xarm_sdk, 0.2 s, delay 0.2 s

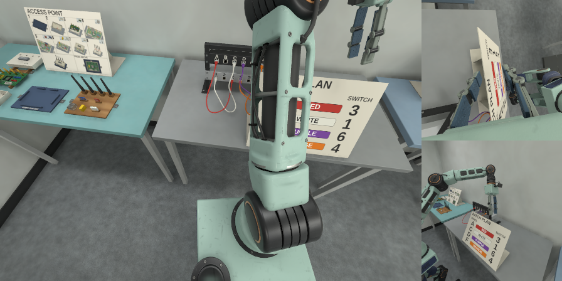R 438 -330 359, -30 -28 -91, -95 8 29, 53. Base. Camera -12 131 639, 53 -3 -85, -6 -100 0
arm.set_servo_cartesian([437.8, -329.6, 358.7, 162.2, -17.1, -89.6])
arm.set_gripper_position(325)
base.move(0.0, 0.0, 0.0)

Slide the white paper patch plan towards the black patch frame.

arm.set_servo_cartesian([405.5, -385.0, 378.8, 167.8, -12.4, -91.0])
arm.set_gripper_position(492)
base.move(0.0, 0.1, 0.0)
